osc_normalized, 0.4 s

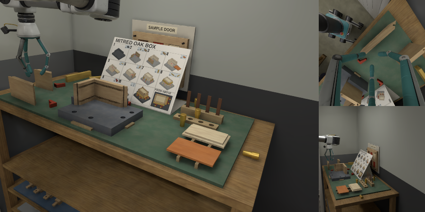R 494 32 143, 1 -1 -100, 100 -9 1, 46, tips 0 -29 200, 26 14 200, -25 15 200. Base. Camera -430 -625 456, 92 11 -39, 15 -99 8

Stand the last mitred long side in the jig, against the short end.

[0.002, 0.196, -0.032, 0.002, -0.001, -0.284, 0.48, 0.000, 0.000, 0.000, 0.000, 0.000, 0.000, 0.000, 0.000, 0.000, 0.000, 0.000, 0.000]
